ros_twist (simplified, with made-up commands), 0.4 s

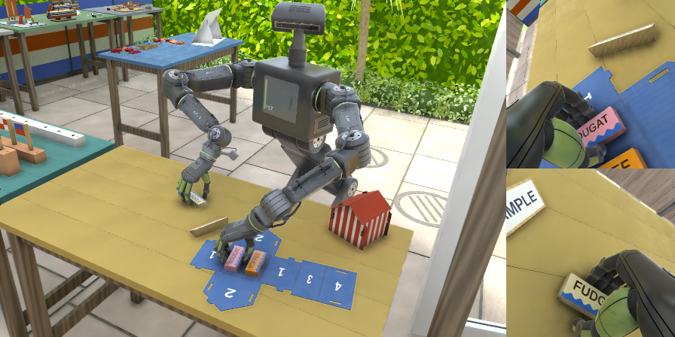R 482 -12 815, 0 1 -100, 99 -10 0, 47, tips 15 16 124, 21 78 125, 4 78 126, -12 78 122, -27 80 109. L 596 298 819, 0 0 -100, -44 90 0, 31, tips 14 -24 124, 21 -70 126, 4 -70 125, -12 -69 122, -27 -67 110. Base. Camera 1270 965 1578, -65 -60 -46, -69 72 5

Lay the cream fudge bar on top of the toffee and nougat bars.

right_twist: {linear: {x: 0.000, y: 0.000, z: 0.000}, angular: {x: 0.00, y: 0.00, z: 0.00}}
right_gripper: {position: 0.035}
right_thumb: {thumb_x: 0.000, thumb_y: 0.008, thumb_z: -0.003}
right_index: {index_x: 0.000, index_y: 0.000, index_z: -0.002}
right_middle: {middle_x: 0.000, middle_y: 0.007, middle_z: -0.001}
right_ring: {ring_x: 0.000, ring_y: -0.004, ring_z: 0.000}
right_little: {little_x: 0.000, little_y: -0.006, little_z: 0.000}
left_twist: {linear: {x: 0.000, y: 0.000, z: 0.000}, angular: {x: 0.00, y: 0.00, z: 0.00}}
left_gripper: {position: 0.016}
left_thumb: {thumb_x: 0.000, thumb_y: 0.000, thumb_z: 0.000}
left_index: {index_x: 0.000, index_y: 0.000, index_z: 0.000}
left_middle: {middle_x: 0.000, middle_y: 0.000, middle_z: 0.000}
left_ring: {ring_x: 0.000, ring_y: 0.000, ring_z: 0.000}
left_little: {little_x: 0.000, little_y: 0.000, little_z: 0.000}
cmd_vel: {linear: {x: 0.000, y: 0.000}, angular: {z: 0.000}}
